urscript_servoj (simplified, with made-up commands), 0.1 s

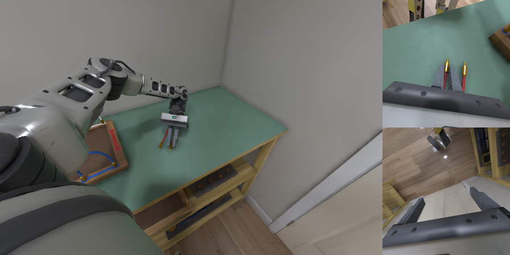R joints -2 135 6 132 -53 64 -110, 300 -291 1054, 0 0 -100, 56 83 0, 110. L joints 88 46 -124 60 -51 96 -152, 390 348 856, -62 -26 -74, -39 92 0, 12. Torso joints 417. Base. Head 35 41. Camera 108 49 1298, 61 44 -66, 58 -81 0
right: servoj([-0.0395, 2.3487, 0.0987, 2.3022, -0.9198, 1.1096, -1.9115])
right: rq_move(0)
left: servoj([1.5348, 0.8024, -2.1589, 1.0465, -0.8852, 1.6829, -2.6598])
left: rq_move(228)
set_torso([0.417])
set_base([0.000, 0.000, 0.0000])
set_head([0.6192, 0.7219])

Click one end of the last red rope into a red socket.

left: servoj([1.5495, 0.8108, -2.1570, 1.0610, -0.8870, 1.6915, -2.6505])
left: rq_move(255)
set_base([0.000, 0.000, -0.0004])
